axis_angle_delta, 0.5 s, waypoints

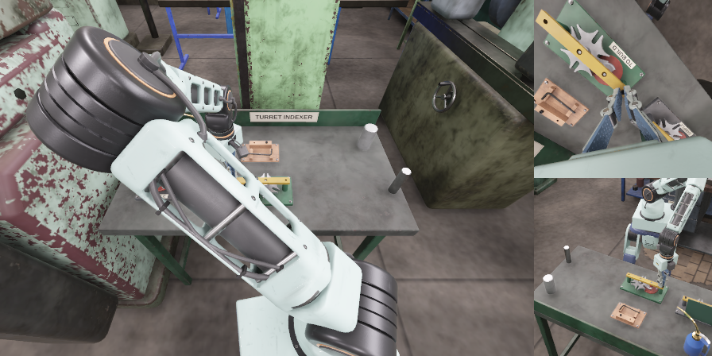R 486 153 91, 1 -1 -100, -76 66 -1, 8. Base. Camera -6 122 678, 61 -11 -78, -17 -98 0

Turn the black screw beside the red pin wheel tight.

position: 0.0 0.0 -0.1; rotation: 0.00 0.00 1.00 35.1; gripper: 1.8
